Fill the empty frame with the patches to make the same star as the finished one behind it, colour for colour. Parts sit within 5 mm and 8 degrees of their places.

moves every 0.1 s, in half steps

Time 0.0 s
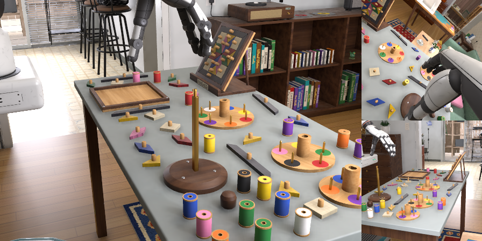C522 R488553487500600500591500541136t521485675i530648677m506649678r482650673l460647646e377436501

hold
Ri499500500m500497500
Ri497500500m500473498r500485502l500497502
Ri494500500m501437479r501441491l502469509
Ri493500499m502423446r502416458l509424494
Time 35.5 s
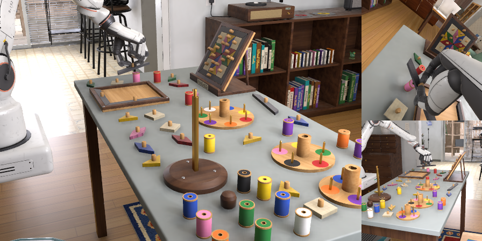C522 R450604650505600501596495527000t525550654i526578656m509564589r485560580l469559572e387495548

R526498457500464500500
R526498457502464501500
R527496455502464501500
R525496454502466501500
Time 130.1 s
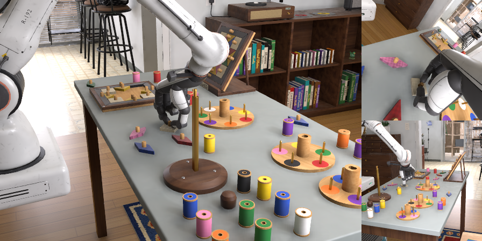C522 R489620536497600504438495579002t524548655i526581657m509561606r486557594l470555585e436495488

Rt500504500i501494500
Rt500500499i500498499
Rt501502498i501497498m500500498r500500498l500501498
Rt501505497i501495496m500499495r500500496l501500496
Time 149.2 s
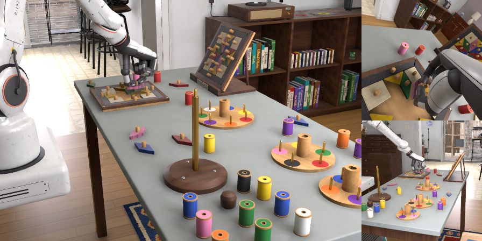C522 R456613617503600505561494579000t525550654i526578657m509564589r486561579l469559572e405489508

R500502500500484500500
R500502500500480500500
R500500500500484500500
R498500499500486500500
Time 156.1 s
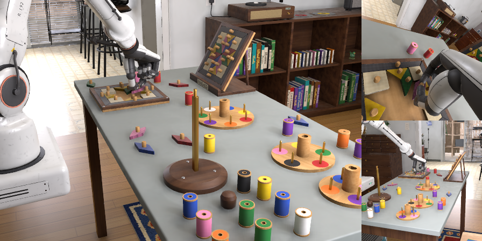C522 R458616618502600505540494591000t525550654i526578657m509564589r486561579l469559572e409490510

R493508497
hold
hold
hold
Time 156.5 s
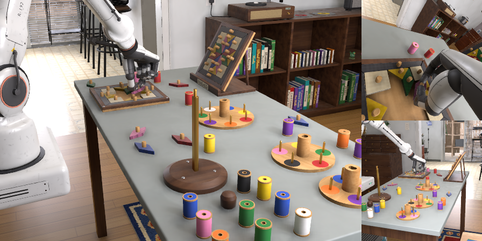C522 R457617618503600505540494591000t525551653i526578657m509564589r486561579l469559572e409490510

R496500498
R496496498498500499500
R496494498
R496494500i501494497
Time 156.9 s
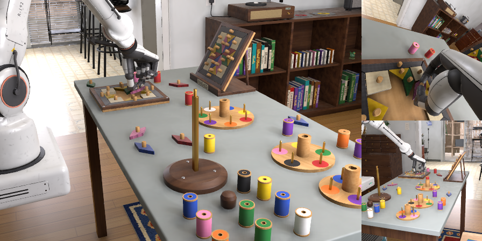C522 R457616618503600504540495591000t525551653i526579657m509564589r486561579l469559572e409490510

R493496501
R493498501
R494498500
R496500500
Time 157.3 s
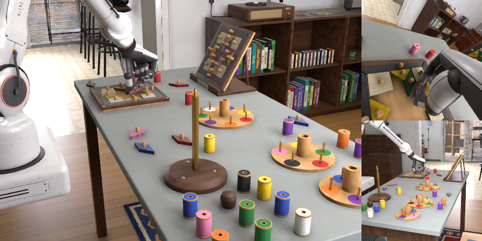C522 R455616619503600504540495591000t525550654i526578657m509564589r486561579l469559572e408490510

R498502499
R501504498
R503504497
R503504497
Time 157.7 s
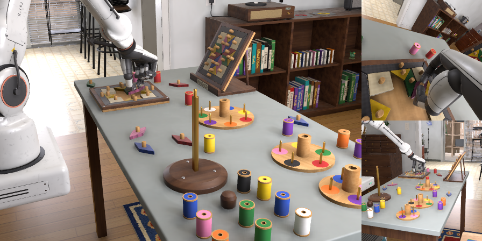C522 R456617619503600505540495591000t526550654i526578657m509564589r486561579l469559572e409490510

R504504495
R504504495
R504504495t499505499
hold
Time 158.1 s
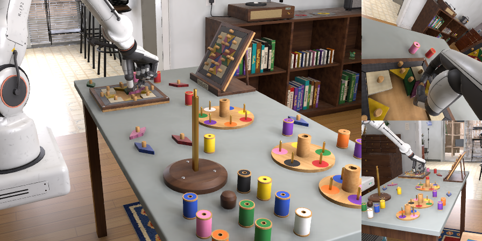C522 R457618618503600505540494591000t525550654i526578657m509564589r486561579l469559572e409490511

hold
hold
Rt500503499i500497499
R499500497t501500500i500500501
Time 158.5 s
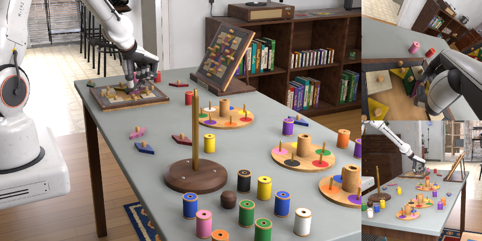C522 R457618618503600505540495591000t525550654i526578657m509564589r486561579l469559572e409491511

R499498497t500499500i500501500
Rt500498500i500502500
Rt500498499i500502499
R501494498t500496499i500503499
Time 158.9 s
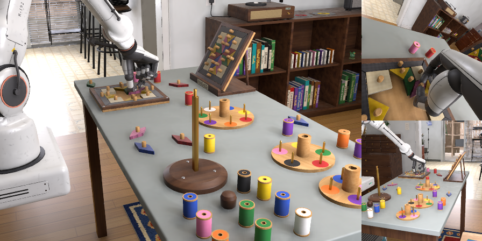C522 R456618618503600505540495591003t525548654i526580657m509564589r486561579l469559572e409491511

R501480498t500492500i499511499m500498507r500500504l500499502
R498466499t500494501m500499508r500499506l501497507
R487468505502504501500t500498501i499507500m499501510r500498506l501498505
R476478512500508500500m499500509r500497509l501498508
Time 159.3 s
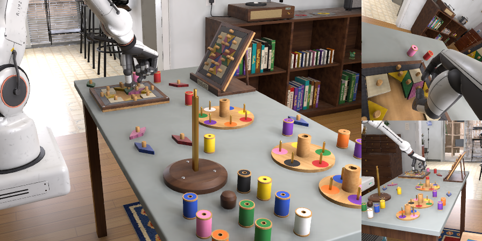C522 R455613619503600505541494591014t525541654i525591656m509563597r486560585l469557577e407489508

R470484516500508500500m500499507
R469488518500510500500m500498506r500498505l501499506
R465494518500512500500m500500503r500500503
R464498520500512500500m500500502r500499502
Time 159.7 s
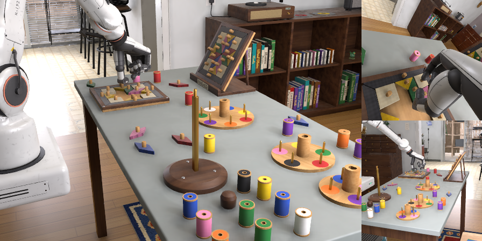C522 R448611623503600505548495588012t525543654i525591656m509561605r486557592l470556584e404489509

R464498520500512500500
R461498521500512500500
R441498532500518500500
R421498546500526500500
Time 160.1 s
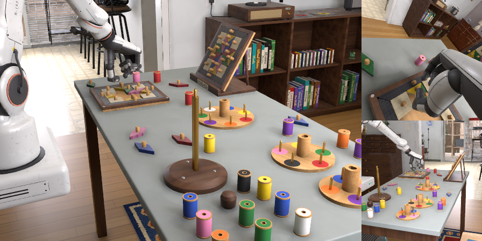C522 R439611628503600504557495582012t525543654i525591656m509562605r486557594l470556585e400490512

R408498555501528498500
R406498557501530498500
R406498555500530500500
R412498551502528501500
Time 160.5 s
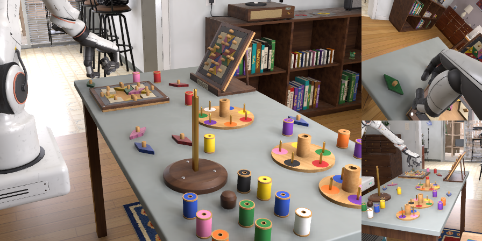C522 R418611641504600503574495567012t525543654i525591656m509562605r486557594l470556585e392495523

R430500539502520501500
R451502525500514500500
R475508514499508502500
R491516505
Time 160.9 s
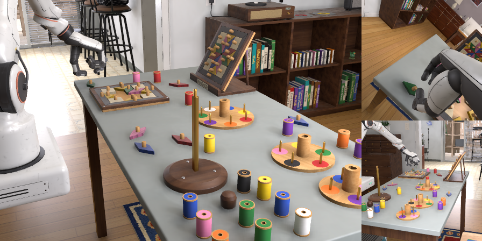C522 R407612647504600503582495557012t525543654i525591656m509562605r486557594l470556585e387500530

R498514499
hold
R501498498
hold
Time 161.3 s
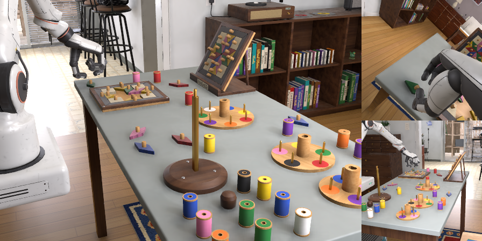C522 R407614647504600503582495557012t525543654i525591656m509562605r486557594l470556585e387501531

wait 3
R501498498
hold
hold
R501510498t499504500i500496500
R503520499t499505500
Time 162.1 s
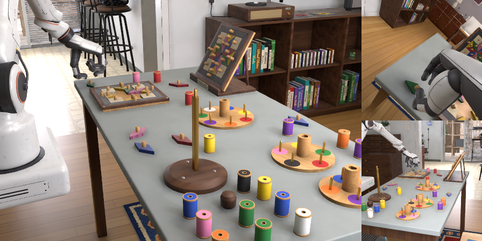C522 R407615647504600503582495557010t524544654i525589656m509562605r486557594l470556585e387501531

R503524499i500495500
R501520498t500503500i500495500
R499514497
R499508497t500502500i500495500
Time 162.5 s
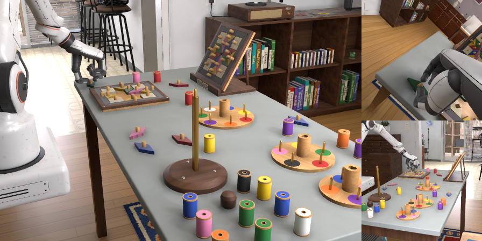C522 R407619647504600503582495557003t524548655i525584657m509562605r486557594l470556585e387503533

R501504498t500503500i500495500
Rt500503500i501495500
Rt500503500i500495500
Rt500499500i500499500
Rt500502498i500498498m500500499r500500499l500500499
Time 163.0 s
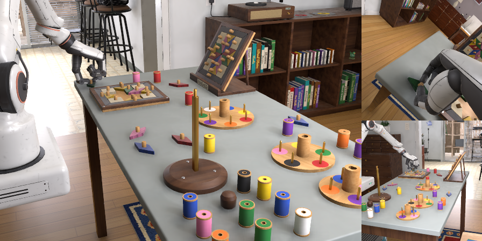C522 R407620647504600503582495557000t524550655i526580658m509562605r486557594l470556585e387503534

Rt501504498i501496497m500500495r500500496l500500496
R499494497t501506498i501495497l501500496
R502478496t501505498m500500495r500500496l501501496
R506458491501502498500t501505498i501494498m500500495r500500496l501501496
